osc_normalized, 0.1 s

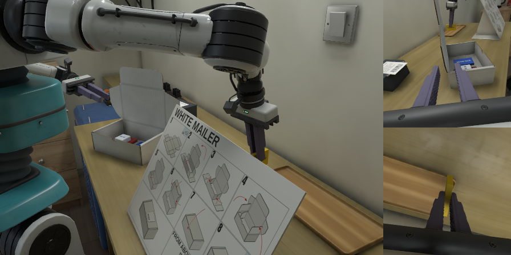R 452 -468 89, 20 -8 -98, 35 94 0, 11. L 502 206 149, 0 -97 -26, -100 0 0, 32. Base. Camera -289 -738 494, 77 51 -38, 54 -84 -3

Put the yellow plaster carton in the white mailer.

[0.011, 0.162, 0.033, -0.003, 0.000, 0.076, 0.86, 0.000, 0.000, 0.000, 0.000, 0.000, 0.000, 0.50, 0.000, 0.000, 0.000]
